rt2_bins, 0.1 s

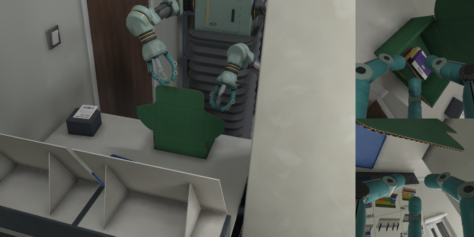R 687 -45 363, 19 51 -84, 6 85 52, 30, tips 0 -23 146, 19 12 146, -19 12 146. L 493 101 172, 62 -16 -77, 78 6 62, 29, tips 0 23 147, 19 -11 146, -19 -11 146. Base. Camera 1935 469 1051, -79 -30 -54, -35 94 -1

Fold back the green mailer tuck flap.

0 123 131 127 111 124 143 202 128 128 128 128 128 128 128 128 128 128 128 128 128 128 128 203 128 128 128 128 128 128 128 128 128 128 128 128
